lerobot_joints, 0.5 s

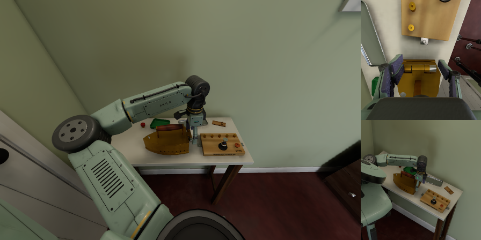R joints -78 101 77 118 -106 -96 19, 623 122 83, 0 0 -100, -87 -49 0, 82. Torso joints 603. Base. Camera 234 31 520, 70 28 -66, 37 -93 0
{"j1.pos": -77.6, "j2.pos": 101.1, "j3.pos": 76.7, "j4.pos": 117.6, "j5.pos": -105.9, "j6.pos": -96.2, "j7.pos": 18.6, "grip.pos": 68, "t1.pos": 602.7, "forward.pos": 0.0, "left.pos": 0.0, "turn_left.pos": 0.0}

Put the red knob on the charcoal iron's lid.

{"j1.pos": -77.4, "j2.pos": 103.4, "j3.pos": 73.8, "j4.pos": 115.7, "j5.pos": -109.0, "j6.pos": -98.1, "j7.pos": 16.2, "grip.pos": 68, "t1.pos": 603.3, "forward.pos": 0.1, "left.pos": 0.1, "turn_left.pos": 0.0}
